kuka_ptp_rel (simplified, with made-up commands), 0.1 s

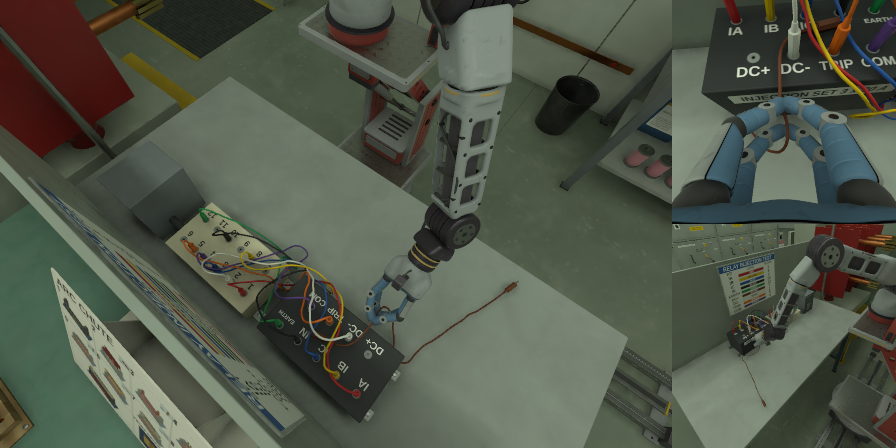R joints -55 68 88 84 -38 56, 678 475 95, 72 -4 -69, -6 -100 0, 0, tips 18 -4 147, 18 5 146, -18 4 147, -18 -4 147. Torso joints 591. Base. Camera 862 500 830, -36 -28 -89, -64 77 1

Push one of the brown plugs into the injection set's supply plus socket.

PTP_REL {A1 -0.19, A2 -0.04, A3 -0.21, A4 0.51, A5 -0.06, A6 -0.42}
